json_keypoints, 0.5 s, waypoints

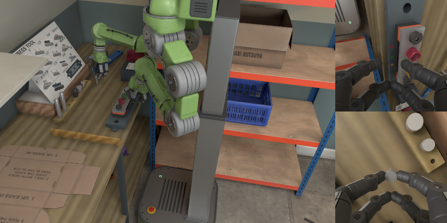R 519 -221 98, 9 10 -99, 84 -54 2, 12, tips 18 -14 146, 18 15 146, -18 5 146, -18 -6 146. L 251 -10 149, 31 -37 -88, 94 -3 34, 26, tips 18 21 147, 18 -21 147, -18 -6 146, -18 5 146. Base. Camera -97 1131 985, 13 -78 -62, -98 -19 3
{"right": {"points": [508.6, -233.2, 217.4, 505.2, -212.3, 98.2, 532.4, -229.9, 98.8], "thumb": [18.4, -13.7, 145.9], "index": [18.4, 14.7, 145.7], "middle": [-18.4, 5.2, 146.4], "ring": [-18.4, -5.6, 146.3]}, "left": {"points": [214.6, 33.6, 254.7, 273.2, -11.2, 157.3, 229.7, -9.7, 141.4], "thumb": [18.4, 21.4, 146.7], "index": [18.4, -20.9, 147.0], "middle": [-18.4, -6.1, 145.6], "ring": [-18.4, 5.3, 145.8]}, "base": [0.0, 0.0, 0.000]}

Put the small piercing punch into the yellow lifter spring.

{"right": {"points": [389.6, -174.3, 256.7, 378.5, -159.1, 137.7, 399.5, -159.0, 137.7], "thumb": [18.3, -3.7, 141.5], "index": [18.4, -0.1, 139.6], "middle": [-18.4, -11.8, 137.7], "ring": [-18.4, 11.3, 137.6]}, "left": {"points": [214.3, 33.8, 254.4, 272.8, -10.9, 156.9, 229.7, -9.5, 141.2], "thumb": [18.4, 21.6, 146.9], "index": [18.4, -20.7, 146.9], "middle": [-18.4, 4.8, 140.5], "ring": [-18.4, -5.7, 140.6]}}
